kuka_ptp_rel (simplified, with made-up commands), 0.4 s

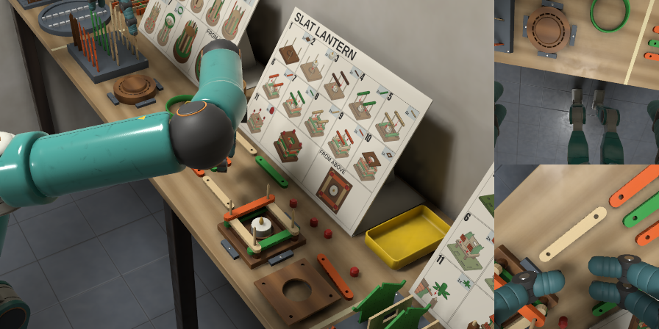R joints 127 75 -96 104 104 -79 6, 521 -231 83, 0 -1 -100, 68 73 -1, 19, tips 0 -18 130, 12 17 131, -12 17 131. L joints 136 61 -75 91 -67 104 -27, 509 129 263, 0 0 -100, 0 -100 0, 126, tips 0 75 145, 12 -74 147, -12 -74 147. Torso joints 360. Base. Camera -110 -1078 953, 49 60 -64, 77 -63 0

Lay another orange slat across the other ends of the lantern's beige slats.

R: PTP_REL {A1 -0.31, A2 -17.69, A3 -1.50, A4 -14.16, A5 0.89, A6 3.07, A7 35.91}
R: GRIP(18.9)
L: PTP_REL {A1 0.18, A2 -0.02, A3 0.06, A4 -0.09, A5 0.05, A6 0.15, A7 0.02}
SET_torso({t1 -1.0})
